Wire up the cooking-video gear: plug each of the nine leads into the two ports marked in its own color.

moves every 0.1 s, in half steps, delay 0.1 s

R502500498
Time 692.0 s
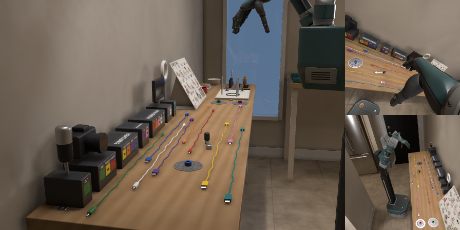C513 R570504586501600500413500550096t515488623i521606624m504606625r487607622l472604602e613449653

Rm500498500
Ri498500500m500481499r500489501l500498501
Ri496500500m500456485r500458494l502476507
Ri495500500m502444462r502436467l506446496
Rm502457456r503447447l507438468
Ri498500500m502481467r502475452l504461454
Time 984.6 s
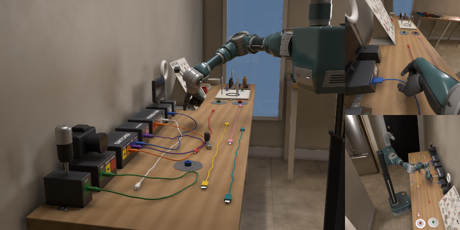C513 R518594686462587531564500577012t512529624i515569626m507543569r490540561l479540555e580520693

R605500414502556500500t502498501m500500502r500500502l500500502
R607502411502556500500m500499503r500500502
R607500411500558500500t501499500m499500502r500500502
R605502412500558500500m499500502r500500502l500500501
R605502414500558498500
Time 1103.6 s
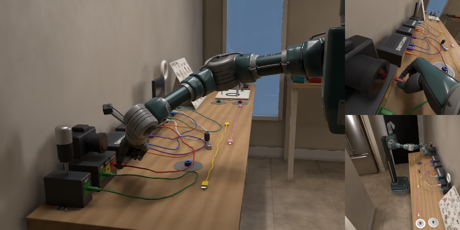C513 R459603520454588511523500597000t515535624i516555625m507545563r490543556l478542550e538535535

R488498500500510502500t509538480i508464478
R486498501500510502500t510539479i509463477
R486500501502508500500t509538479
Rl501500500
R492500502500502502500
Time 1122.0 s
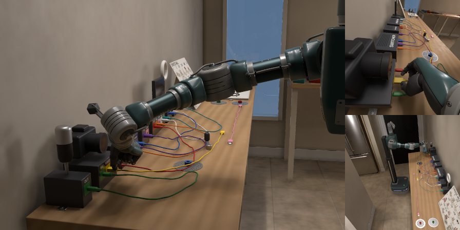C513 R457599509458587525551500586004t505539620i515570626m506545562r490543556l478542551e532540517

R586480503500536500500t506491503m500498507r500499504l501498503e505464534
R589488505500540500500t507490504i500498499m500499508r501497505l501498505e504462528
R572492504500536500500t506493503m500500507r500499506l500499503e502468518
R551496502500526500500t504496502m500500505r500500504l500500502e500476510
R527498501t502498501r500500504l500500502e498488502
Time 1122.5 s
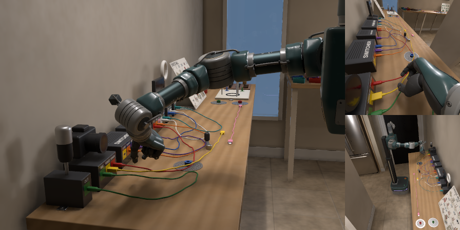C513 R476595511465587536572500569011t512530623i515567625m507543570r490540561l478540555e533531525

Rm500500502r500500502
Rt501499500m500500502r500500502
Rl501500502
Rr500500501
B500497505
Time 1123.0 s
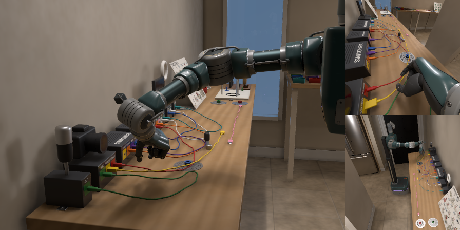C513 R479595512468587538576500565013t515527624i515567625m507543574r490541565l478540558e533529526

Rl500500501 B502489519
B504478538
B506468554
R503500504500502500500 B507464560
B506466556
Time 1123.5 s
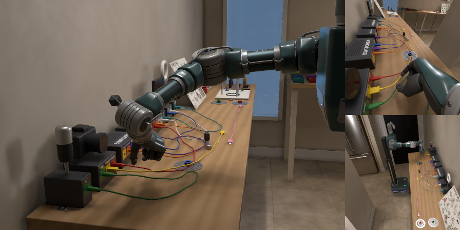C513 R475595505464587534568500573013t515527624i515567625m507543574r490540566l478539559e528529526

B505474543
B502487523
hold
hold
hold
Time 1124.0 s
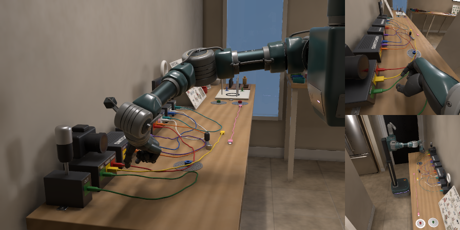C513 R471595500461587531561500579013t515527624i515567625m507543574r490540566l478540559e521529525

hold
hold
hold
R502500498
hold
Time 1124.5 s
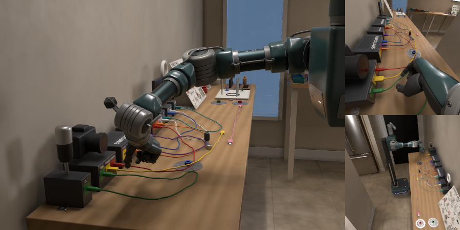C513 R471595500461587530561500579013t515527624i515567625m507543574r490540566l478540559e521529525

hold
hold
R510498510500506500500e498492502
R519498525500512500500e501482516
R533498553500520500500e502464532
R547500574500526500500e508454549
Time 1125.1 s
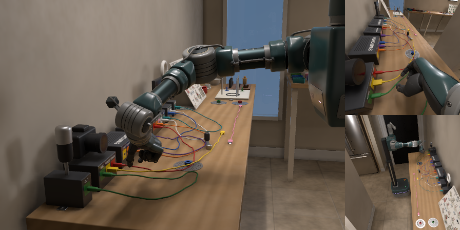C513 R474595503462587533565500576013t515527624i515567625m507543574r490540566l478540559e521528527

R560498596500530500500e516452572
R569498609500530500500
R572498618500530500500
R574502618500530500500
R574500616500530500500
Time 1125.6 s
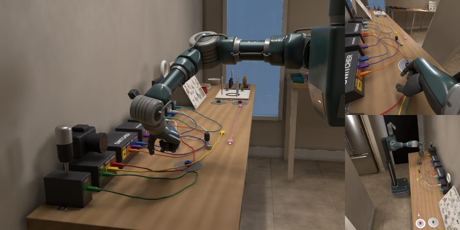C513 R489595530471587541582500557013t515527624i515567625m507543574r490540566l478540559e527519546

R574498614502528500500e555470583
R572498616502528500500e561474580
R572498616502528500500e571484582
R572500618500528500500e580498582
R572498616500528500500e582496573
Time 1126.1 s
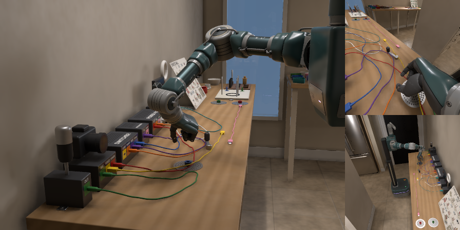C513 R508595560481586547593500536013t515527624i515567625m507543574r490540566l478540559e543514569

R572498616502528500500e585500567
R572498616502528500500e590510562
R572500616502528498500
R572498618500528500500
R572498616502528500500
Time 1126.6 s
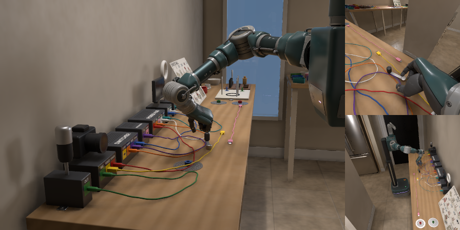C513 R526595590494586550599500512013t515527624i515567625m507543574r490540566l478540559e565515587

R572498616502528500500
R572504614502528500500
R569512611502528500500
R560522596502528500500
R548528578502526500500
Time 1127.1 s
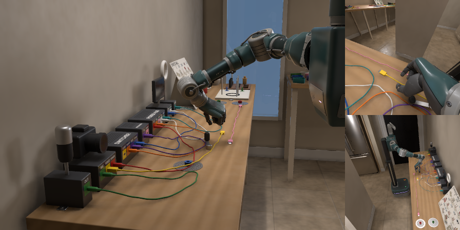C513 R544597620507586550599500487013t515527624i515567625m507543574r490540566l478540559e584517594

R533526553502520500500
R520522531502514502500
R511512512
R505504503500502500500
hold
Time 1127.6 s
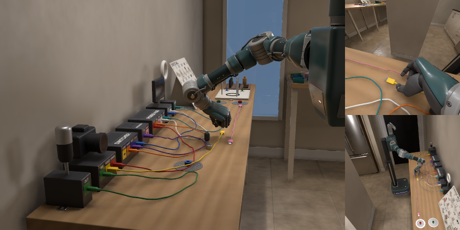C513 R550602630513586550597500474013t515527624i515567625m507543574r490540566l478540559e585520594

hold
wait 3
R503498495
hold
hold
hold
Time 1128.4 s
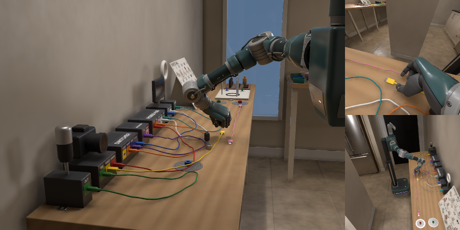C513 R550602630513586550597500474013t515527624i515567625m507543574r490540566l478540559e585520594

R504504507t500502500i500498500
R504512520500502500500t500507499i501493499m500501498r500500499l501500499
R506524531t500502500i500498500m499501500r500500501l501500500
R507532533500502502500t500499500i500501500
R505532524r500500501
R504528509m500500501e483522495
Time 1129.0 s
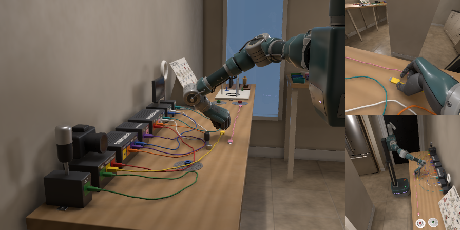C513 R551607636514586549596500473009t515530624i515564625m506544574r490540566l479539559e582523593

R502520500500500500500e491522496
R503514495t500499500e493518497
R501506496e493510497
R502502498e498508498
hold
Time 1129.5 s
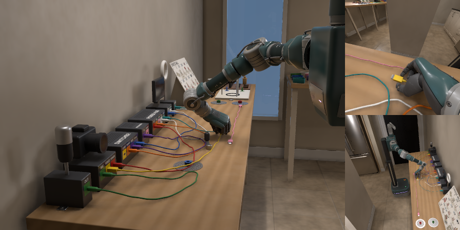C513 R551612637514586549596500473012t516528624i515565625m506544575r490540566l479539559e580526593

hold
Rt499503500i500498500m500500499r500500499
Rt500508498i501493498m500500497r500500497l500500498
Rt500513497i501488497
Rt500513496i501488496m500500497r500500497l500500497
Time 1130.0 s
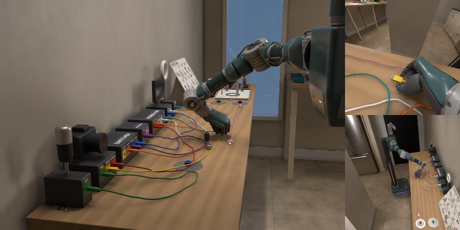C513 R551612637514586549596500473007t516531624i516562624m506544573r490540565l479540558e581527593

R504498497i501491497m500500497r500500497
Rm500500497r500500497l501500498
Rm500500497r500500497l501501498
Rt499509498i501492498m500500497r500500497l500501498
Rt499506499i501495499m500500497l500500498
R504490497t500509498i502492498m500500497r500501497l500500498
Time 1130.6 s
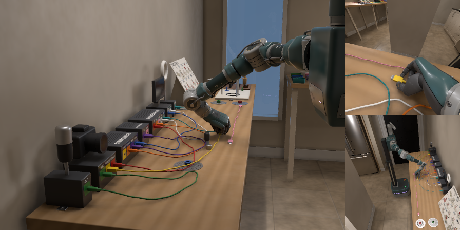C513 R551612637514586549596500473005t516533623i516561624m506544568r490540560l479540554e581526593

R504482497t500512497i502489497m500500497l500501498
R502472498t500510497i501490497m500500497l500501498
R501470496t501511497i501488497r499501498
R502476498m500501498l500501499
Ri502488496r500501499
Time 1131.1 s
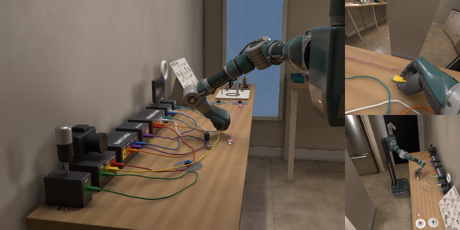C513 R551607637514586549596500473005t515533624i516561625m506544563r490541557l478541551e583525594

hold
hold
Rt502513496r499501500
R503494493
R501484485500496500500
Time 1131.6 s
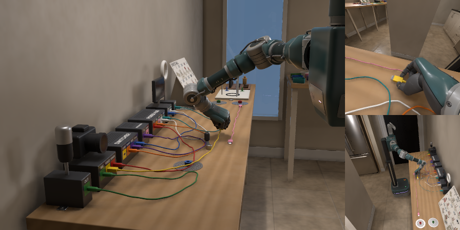C513 R551606637514586549596500473005t516533624i516561625m506545562r490542556l478542551e583524594

R501466473500492500500
R498446460500488500500
R497434442500484500500
R493428426500480500500t501514496i502487496
R489430413502476500500t501517494i502484494
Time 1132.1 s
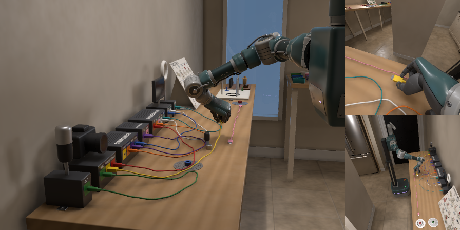C513 R550595628509586550598500482005t516533624i516561625m506545562r489543556l478542551e591521595

R485438403502474500500t502520493i503481493
R479448396500472500500t502522491i504478491
R477454393500470500500t503525490i505475489
R473462393500468498500t503528488i505473487e460448492
R471468394500468498500t503527488e444444487
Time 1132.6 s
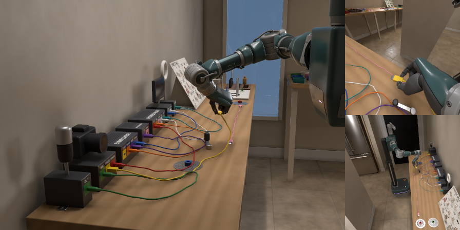C513 R545581603496585552600501507004t516534624i516561625m506545562r489543556l478542551e595518596

R464476393500468498500e440458485
R460484392498466500500e428470478
R454490393498464500500
R452492393500464500500
R447494396500462500500
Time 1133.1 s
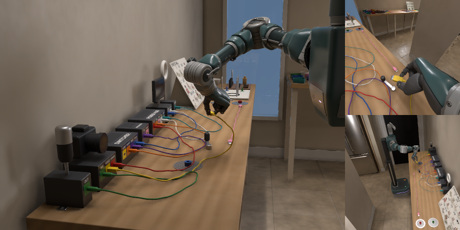C513 R534577577481586548593500537004t516534623i517561625m506545562r489543556l478542551e578507591

R440496402500460500500t503524490i503475489r500501499
R435500407498460500500t503521492i503478491
R429500412498460500500t502513496i501485495l500500499e422484444
R424502417500458500500t502510497i498488496e427486443
R419504422500456500500e433490440
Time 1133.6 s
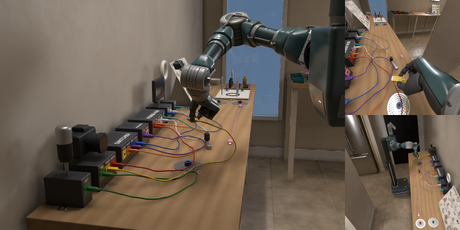C513 R517576553466586539575500566005t516534624i519561625m506545562r490543556l478542551e555503578

R417510431500456500500t503511497
R412516448500456500500t502515495i502485494l501500501
R408526467500456502500t502518493i503482493
R405534484500456502500t502521492i504480492
R412542497500462500500t502524490i504477490
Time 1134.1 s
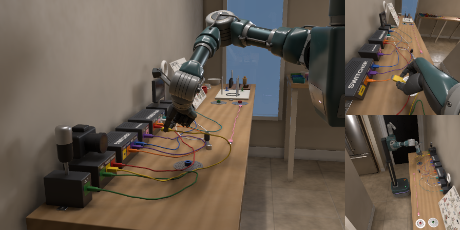C513 R494581539454586524546499589005t517533624i516561625m506545562r490543556l478542551e541502565

R422546505500470500500t503526489i505475488
R437552511502480500500t503527488i502473486
R448556514t506526489i499472486
R458556516502496500500t507527488i504473487e486548491
R464550515502496500500e491550496
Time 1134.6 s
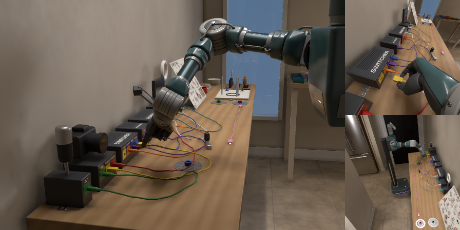C513 R476594541452586515528498596004t516534624i516560624m506545562r490543556l478542551e536509561

R474540513
R483526507
R493514504t500520492i503480492
Rt499512496i501488496l500500499
Rt499511497i501489497
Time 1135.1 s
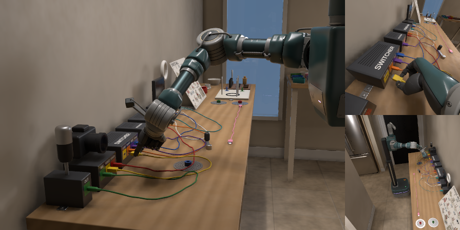C513 R471602543452586515526498596004t519534624i516560625m506545562r490543556l478542551e535517560

Ri501489496
R502498498
R500498498502498500500t500513496i502487495l500500501
R498498498504494497500t500515495i502486495
R494498499505488495500t500516495i502485495
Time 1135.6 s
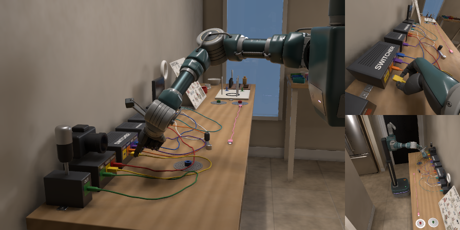C513 R471602543452586515525497597005t518533624i516561625m506545562r490543555l478542550e534517559

R491498498505486495500
R489498498505486495500e503506504
Ri503484494e503512505
R500498498502496500500
hold
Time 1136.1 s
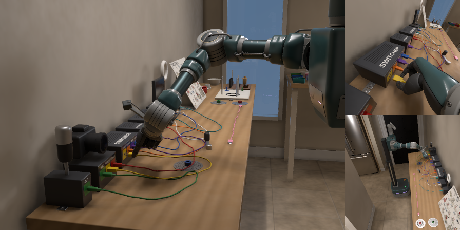C513 R468602543454588514516493598005t517534624i516561625m506545562r490543555l477542551e535517560

hold
hold
R500500500
R496500501
R492498502
R492498502
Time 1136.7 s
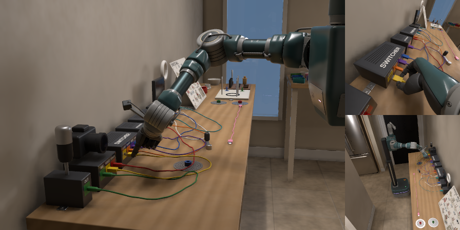C513 R468602544453587514515493599005t517533624i516561625m506545562r490543555l477542551e535518560

R492498502
R492498500
R489498494500504500500t502517494i503482494
R488500490500506500500t503521492i504479491
R487500496500508500500t504524490i504475489
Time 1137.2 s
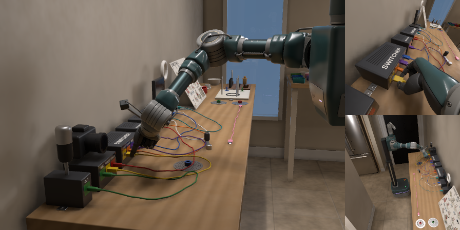C513 R466602544454588515517493598005t515534624i516561625m506545562r490543555l477542551e534518559

R489498504500506502500t504527488i504471486
R486496503500504502500t505530487i503468484
R487496498500502502500t507533484i505465481
R489498496t509533484i507466482
hold
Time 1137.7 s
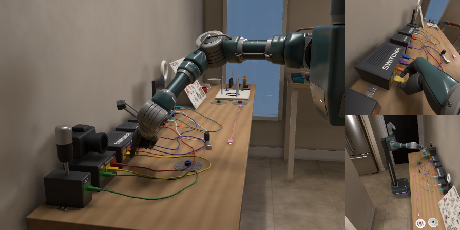C513 R466602544455588517522493597003t512535623i516561625m506545562r490543555l477542551e533519557

R489498498500500502500t510532484
hold
hold
hold
R491498496500498502500
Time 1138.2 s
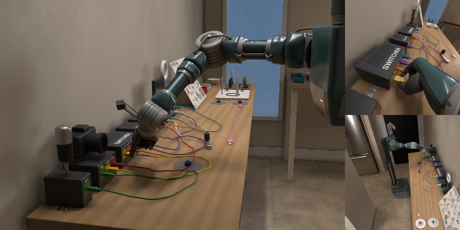C513 R465602544455588517522493597003t513535623i515561625m506545562r490543555l477542551e533519557

R491498494
R491498498
R491498504500500502500
R488498502
R487498498
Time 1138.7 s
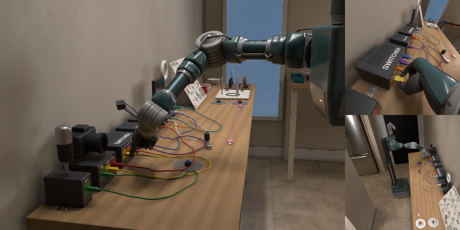C513 R465602544455588517522493597003t513535623i515561625m506545562r490543555l477542551e533519557

Rt510532484
hold
hold
R489500494500498502500
R490500492500496502500t511531485
R491500496500498502500
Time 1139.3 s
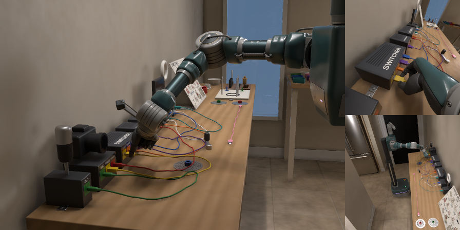C513 R465602544455588517522493597003t514536623i515562625m506545562r490543555l477542551e533519556

R491498504
R489498504500502502500
R488498500
hold
hold
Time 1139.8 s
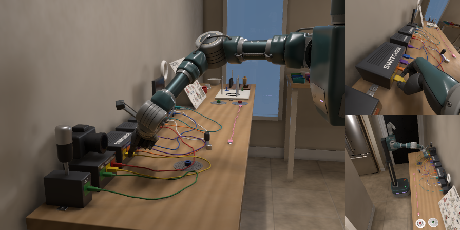C513 R465602543455588517522493597003t516535623i515561625m506545562r490543555l477542551e532519556

hold
R486500501500504502500t508534483i508464480
R484500501500508502500
R484500501500510502500
R484500501500508502500t504535481
R488498500
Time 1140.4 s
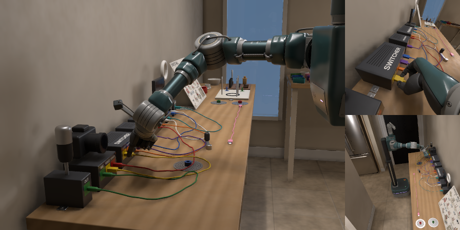C513 R464602544456588519526493596003t516535623i515561625m506545562r490543555l477542551e531520555

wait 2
R492500500t509534483
hold
Rt504518493i503480492
R494500501t499500500i500500501
R496500501t500499500i500501500
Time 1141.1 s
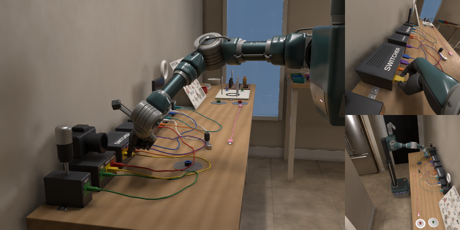C513 R464602544456588520528493596003t513536623i515562625m506545562r490543555l477542551e531521554

R498500502t500498500i500501500
R504498499t501498500i500501499
R508496498t501498500i500502500
R509494496t501498500i500503500
R509492496i500501500
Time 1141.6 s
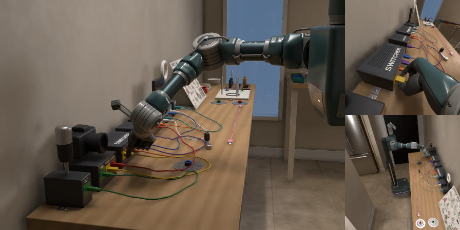C513 R463602544456588519528493596008t512533623i515565625m506545562r490543555l477542551e531520555

R513484493i500499500
R521476492500496500500t501497500m500499504r500498504l501498502
R537468482500488500500t502496501i500499500m500498507l500499502
R555462471500476500500m500497506r500498507l501499504
R569460460498468500500i500501500m500500506r500500504l501499503
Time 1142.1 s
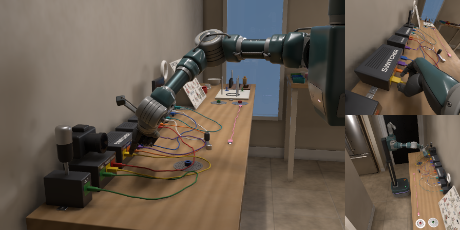C513 R467598543455587518525493597011t513529623i515566625m506544566r490542558l478541552e533517558

R573464455498462500500m500500505r500500504l501498505
R565472458498464500500m500501504
R547482468500472500500r500500502l501499504
R527490480500484500500m500501502r500500502l501500502e513484512
R513496491
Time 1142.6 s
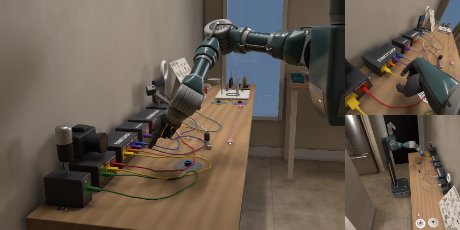C513 R483590533451587503497494600013t514527624i515567625m507543573r490541564l478539558e541509567

Rr500499501
R502498498r500499501
hold
hold
B499497499
B497492498
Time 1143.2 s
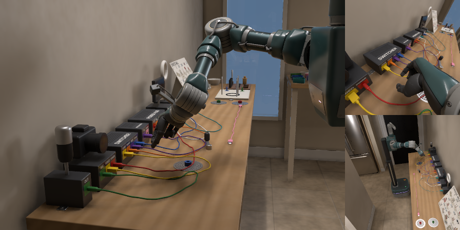C513 R484589532451587502494494600013t514527624i515567625m507544574r490540566l479539559e541508567

B494484496
B492478495
B489471493
B487466492
B485460490
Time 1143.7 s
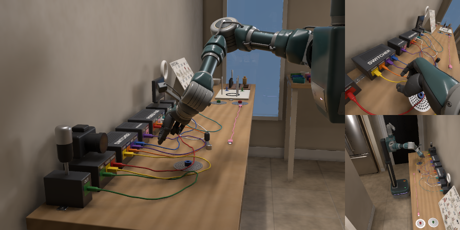C513 R490590544451587503496494600013t514527624i515567625m507544574r490540566l479539559e547508576

B483456489
B482452488
B480449487
B480446487
B478444486
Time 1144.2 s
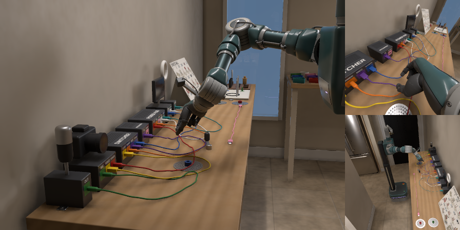C513 R506590570452587505500494600013t514527624i515567625m507544574r490540566l479539559e563508599

B478442486
B477442485
B478442486
B478443486
B479445487
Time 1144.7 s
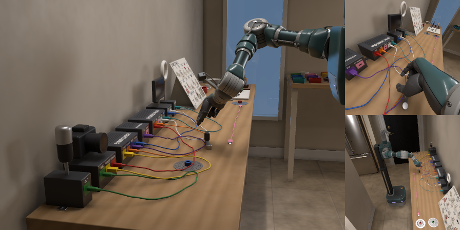C513 R527589603452587507505495600013t514527624i515567625m507544574r490540566l479539559e585508628

B480448487
B481451488
B483454489
B485459490
B487464491
